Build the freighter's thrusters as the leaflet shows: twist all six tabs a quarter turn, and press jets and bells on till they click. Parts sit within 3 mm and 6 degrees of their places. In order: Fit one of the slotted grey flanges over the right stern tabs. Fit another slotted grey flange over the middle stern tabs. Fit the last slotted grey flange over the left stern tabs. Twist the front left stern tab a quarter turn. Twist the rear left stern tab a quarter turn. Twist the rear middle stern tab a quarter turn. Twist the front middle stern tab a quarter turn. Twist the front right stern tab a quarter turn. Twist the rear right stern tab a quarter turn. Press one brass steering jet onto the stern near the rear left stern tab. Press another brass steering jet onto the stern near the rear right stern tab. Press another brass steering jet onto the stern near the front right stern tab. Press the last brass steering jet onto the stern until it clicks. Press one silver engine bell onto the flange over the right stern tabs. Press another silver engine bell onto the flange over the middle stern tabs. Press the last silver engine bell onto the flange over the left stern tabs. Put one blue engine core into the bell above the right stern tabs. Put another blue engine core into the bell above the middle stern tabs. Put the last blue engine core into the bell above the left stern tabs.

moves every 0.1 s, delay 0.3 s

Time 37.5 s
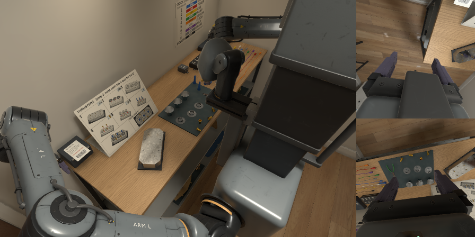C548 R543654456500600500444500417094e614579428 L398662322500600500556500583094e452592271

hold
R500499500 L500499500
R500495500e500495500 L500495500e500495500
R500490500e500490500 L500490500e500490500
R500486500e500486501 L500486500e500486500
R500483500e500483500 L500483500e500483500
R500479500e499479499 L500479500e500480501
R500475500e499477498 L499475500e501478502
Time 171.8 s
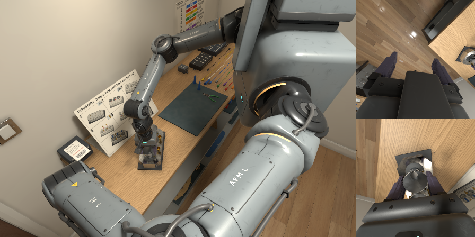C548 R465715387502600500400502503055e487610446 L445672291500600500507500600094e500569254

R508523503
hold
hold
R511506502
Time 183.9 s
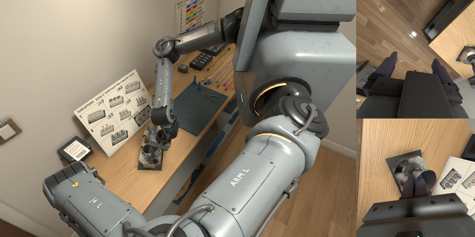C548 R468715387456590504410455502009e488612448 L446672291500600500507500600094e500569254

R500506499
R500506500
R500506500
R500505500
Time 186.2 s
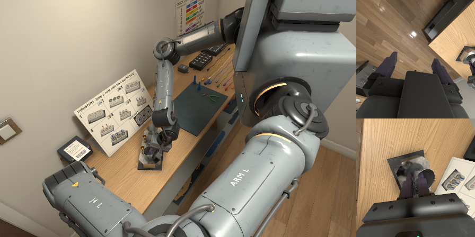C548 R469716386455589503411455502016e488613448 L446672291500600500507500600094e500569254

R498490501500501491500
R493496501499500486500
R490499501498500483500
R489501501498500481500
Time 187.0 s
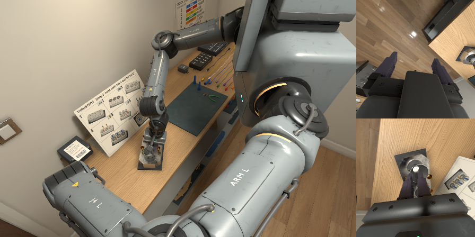C548 R468708387485599502401485503016e486607451 L446672291500600500507500600094e500569254

R499500500499500498540
R500500500500500500540
R500500500500500500533
hold
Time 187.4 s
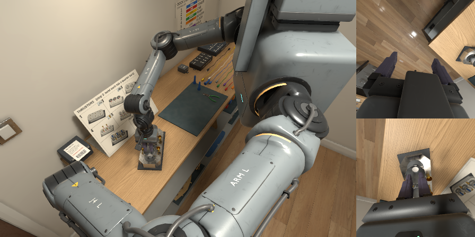C548 R465708387499600500400499503026e486607449 L446672291500600500507500600094e500569254

hold
hold
hold
hold
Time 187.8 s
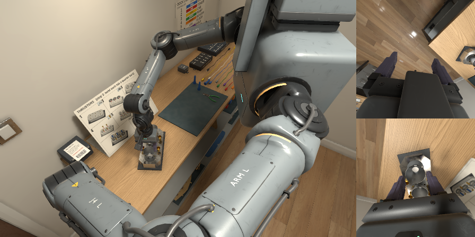C548 R465708387500600500400500503056e486607450 L446672291500600500507500600094e500569254

R501505500501500500500
R501511500
R501517500
R500520501500500500490
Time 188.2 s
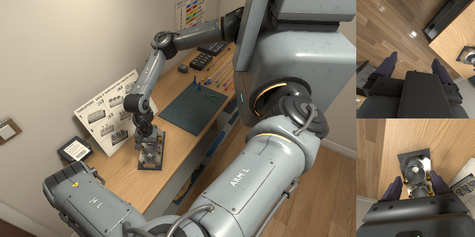C548 R465708387500600500400500503073e486607449 L446672291500600500507500600094e500569254

R500517500
R501511500
R500505500
hold
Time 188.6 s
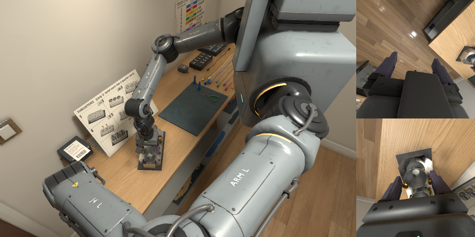C548 R465716387500600501400500503073e487611447 L446672291500600500507500600094e500569254

hold
R500500500500500500460
R500500500500500500460
R500500500500500500490
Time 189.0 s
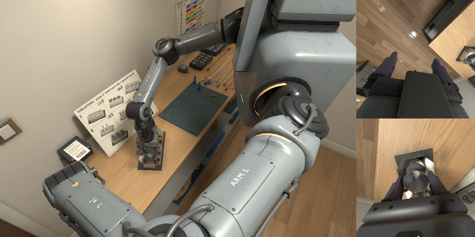C548 R465718387500600500400500503063e488612447 L446672291500600500507500600094e500569254

R500500500500500500490
R500500500500500500490
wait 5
R501502500
R501504501
R502507501
R502509501
R503511502
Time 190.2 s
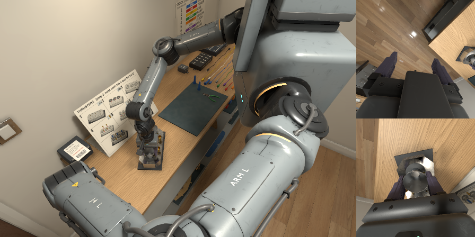C548 R465718387500600500400500503054e488612447 L446672291500600500507500600094e500569254

R504513503
hold
hold
R503507502
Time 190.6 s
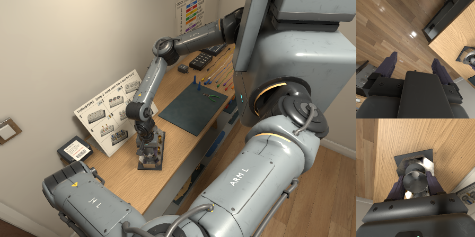C548 R465719387500600500400500503054e488612447 L446672291500600500507500600094e500569254

R502503501
R500500500
R500497499
R499497499
hold
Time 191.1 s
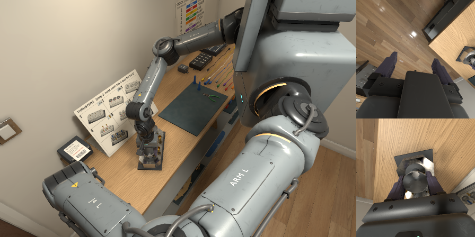C548 R465719387500600500400500503054e488612447 L446673291500600500507500600094e500569254

hold
hold
R500499500
R501500500500500500514
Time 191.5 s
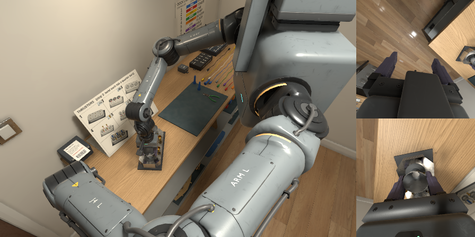C548 R465719387500600501400500503054e488612446 L446672291500600500507500600094e500569254

R501501500
hold
hold
hold
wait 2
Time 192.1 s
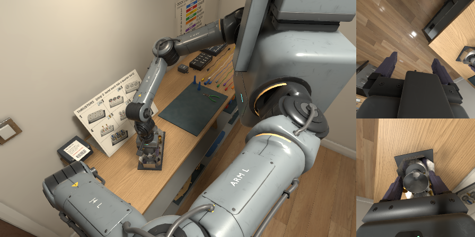C548 R465719387500600501400500503068e488612446 L446672291500600500507500600094e500569254

R500494501500500500462
R500487501
R501477503
R504471508500501500500
R511475523500503499500
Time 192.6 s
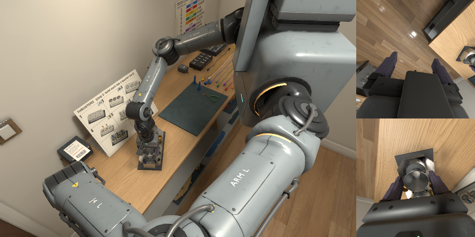C548 R466717387500600501400500503068e488612446 L446672291500600500507500600094e500569254

R518483536500504499500
R524492548500505500500
R528498555500506500500
R531501558500507499500
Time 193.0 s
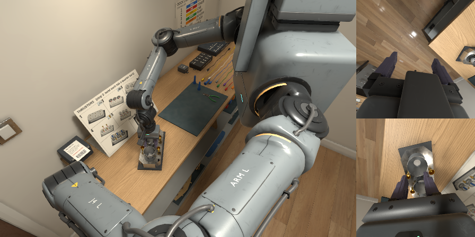C548 R470706396500600500400500507030e488605460 L446672291500600500507500600094e500569254

R530501557500506499500
R529500557500506500500
R530500558500507500500
R530501558500507499500
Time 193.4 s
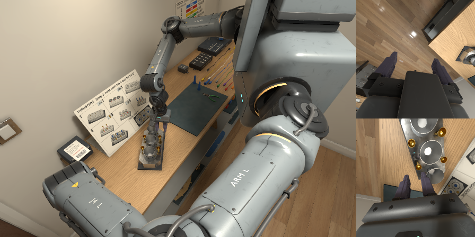C548 R482705421500600500401500516030e499603485 L446672291500600500507500600094e500569254

R530501557500506499500
R530500557500506500500
R530500558500506500500
R529500558500507500500
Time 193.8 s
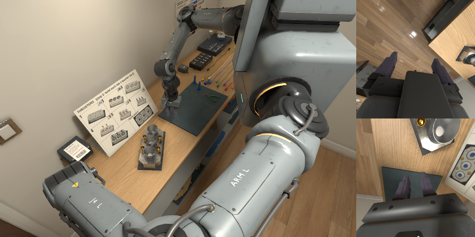C548 R493705444500600500403500525030e513600502 L446672291500600500507500600094e500569254

R529501557500507500500
R530501557500506500500
R530500557500506500500
R529500558500507500500
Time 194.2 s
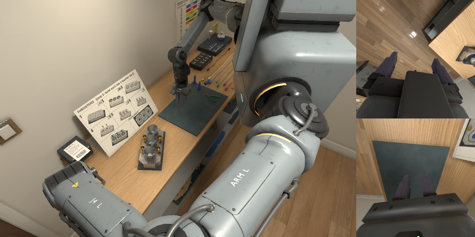C548 R506705469500600500406500534030e538594518 L446672291500600500507500600094e500569254

R529500558500507500500
R529500557500506500500
R529500557501506500500e537488497 Le500499500
R529501557501507500500e532491495
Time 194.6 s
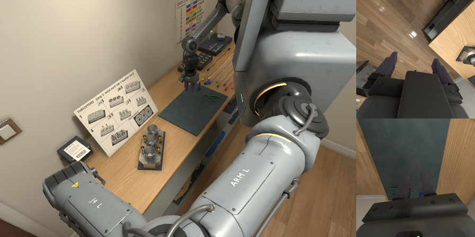C548 R519705495500600500410500544030e563586523 L446672291500600500507500600094e500569254

R528503553500506500500e521493496
R522509544500505500500e509496499
R515515531500504500500e497502500
R509516516e491505500
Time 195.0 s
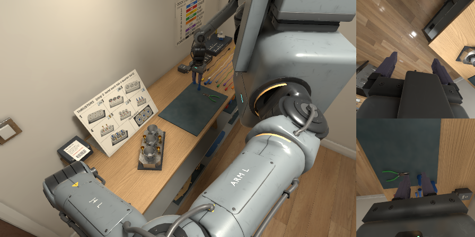C548 R532705520500600500415500552030e580580522 L446672291500600500507500600094e500569254

R503513506e492504500
R500507501
hold
hold
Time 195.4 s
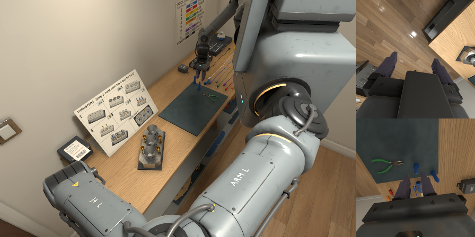C548 R537711531501600500417501556030e580580522 L446672291500600500507500600094e500569254

R500500500
R500501500
R499505500
R499510500
R500516500
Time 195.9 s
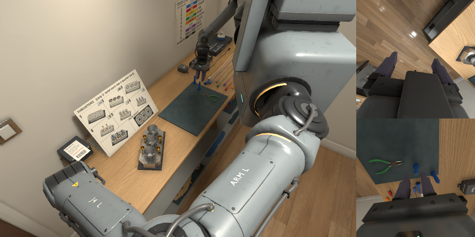C548 R537713532500600500417500556030e579581522 L446672291500600500507500600094e500569254

R500519500500500501491
R499515499
R500510500
hold
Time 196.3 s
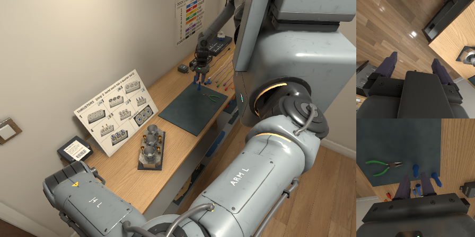C548 R537719532500600500417500556030e573584523 L446672291500600500507500600094e500569254

hold
hold
R500500500500500500479
hold
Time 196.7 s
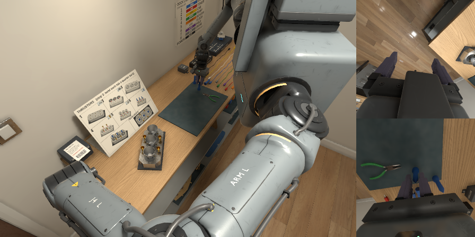C548 R537722532500600500417500556021e571585523 L446672291500600500507500600094e500569254

hold
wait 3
R500491500
R500480500
R501463500
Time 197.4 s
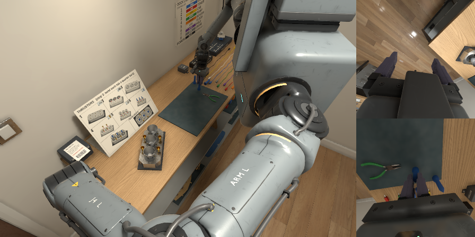C548 R537721532500600500417500556013e571585523 L446672291500600500507500600094e500569254

R500450499
R498446497
R493451491
R484465477
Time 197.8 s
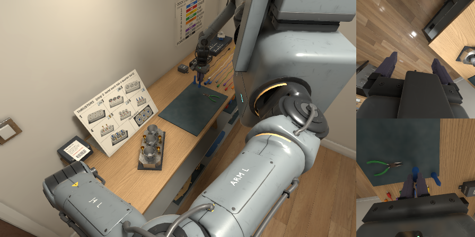C548 R537712531499600500417499556013e579581522 L446672291500600500507500600094e500569254

R476480464
R469492454
R466498450
R464500448
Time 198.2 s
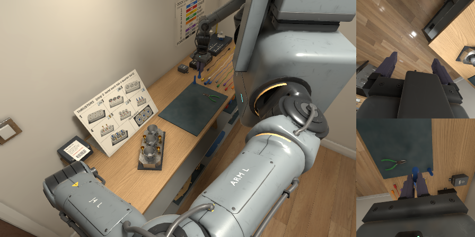C548 R533691525499600500417499556013e589575520 L446673291500600500507500600094e500569254

R465500447500499500500
R465500447
R465500448
R465500448
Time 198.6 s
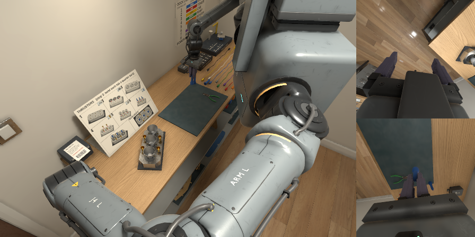C548 R520690505500600500417500556013e578578523 L446672291500600500507500600094e500569254

R465500448500499500500e440518491
R465500448e437516485
R464500449e437512480
R465500448e439513474
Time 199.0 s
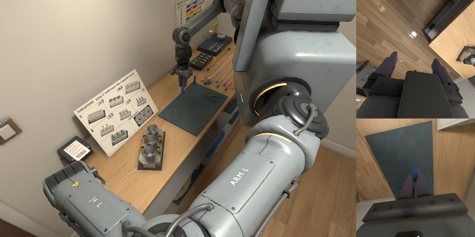C548 R503690479500600500416499555013e549589521 L446672291500600500507500600094e500569254

R465500448500499500500e443513470
R466500447e443505465
R466500448e445499460
R465500450e449492457
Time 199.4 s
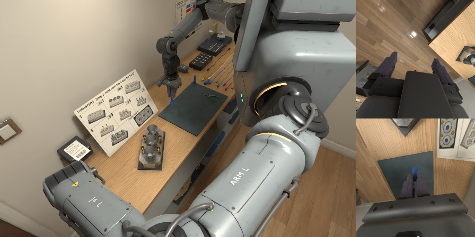C548 R489690459500600501416499554013e529593514 L446672291500600500507500600094e500569254

R467503452499499500500e457496456
R473509461e470504463
R482515472
R491516486
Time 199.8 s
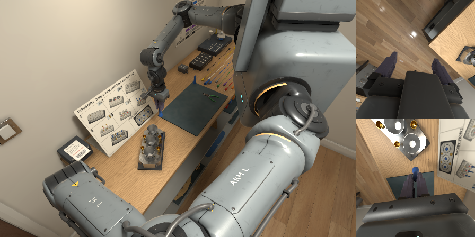C548 R475690436500600501416500554013e505593496 L446672291500600500507500600094e500569254

R497513496
R500507500
R500502500
hold
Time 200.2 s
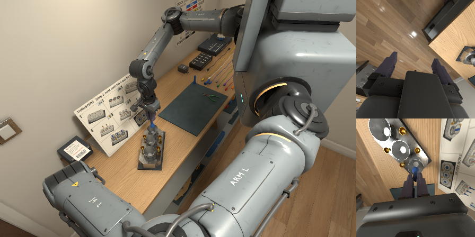C548 R466696423500600500415500553013e495597483 L446672291500600500507500600094e500569254

hold
R501506501
R501512501500500501500
R501520500
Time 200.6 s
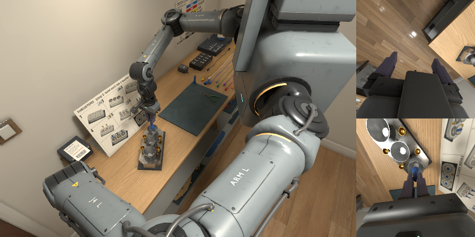C548 R466697423500600500415500553013e495597483 L446672291500600500507500600094e500569254

R500524500499500501500
R500523500
R500518501
R500512500
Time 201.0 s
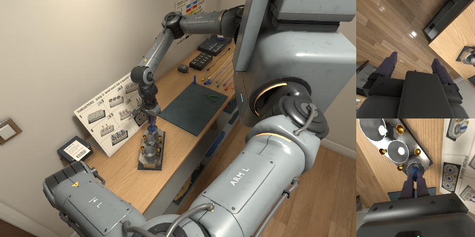C548 R466705423499600499415500553013e496601482 L446672291500600500507500600094e500569254

R500507500
hold
hold
R500501500
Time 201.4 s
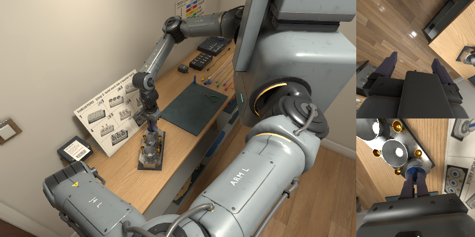C548 R466711423499600499415500553013e496604481 L446672291500600500507500600094e500569254

R500498500
R500491500
R500485501
R500482501
R500482500
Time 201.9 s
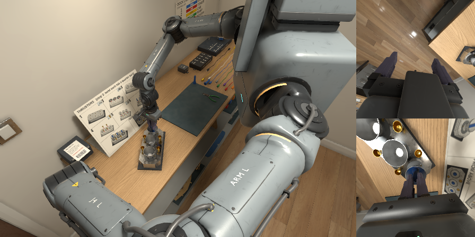C548 R466710423499600499415499553013e496604481 L446673291500600500507500600094e500569254

R500482499
R500484500
R500488500
R500492500
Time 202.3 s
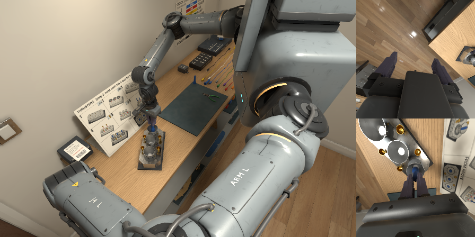C548 R466701423498600499415499553013e496600483 L446672291500600500507500600094e500569254

hold
hold
R500500500
hold
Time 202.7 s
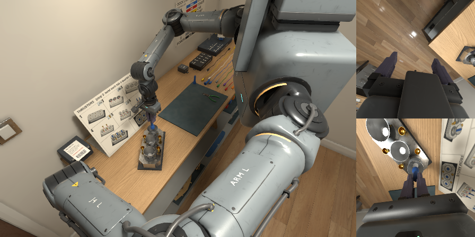C548 R466697423499600499415499553013e496598484 L446672291500600500507500600094e500569254

R500501500
R500505500500500501500
R500511500499500501500
R500519500499500501500
R500524501499500501500
R501523500
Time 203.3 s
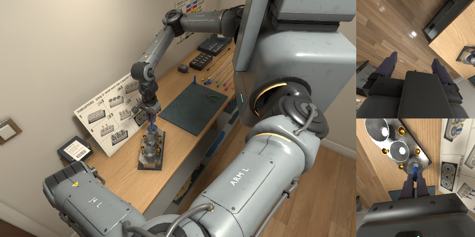C548 R466700423498600498415499553013e497599484 L446672291500600500507500600094e500569254

R501519500
R500512500
R500507500
hold
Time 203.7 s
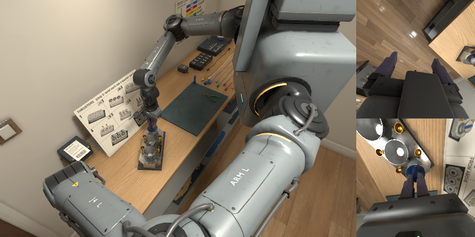C548 R467710423497600498415499553013e497604483 L446672291500600500507500600094e500569254

hold
R500500501
R500497501
R500491500
R500485500
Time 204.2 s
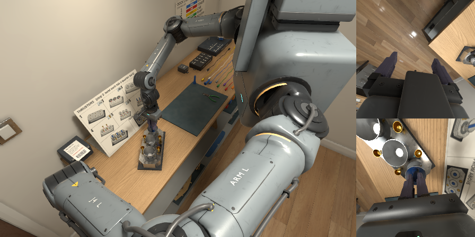C548 R466711423497600497415499553013e497605482 L446672291500600500507500600094e500569254

R500482500
R500482500
R500483500
R500484500
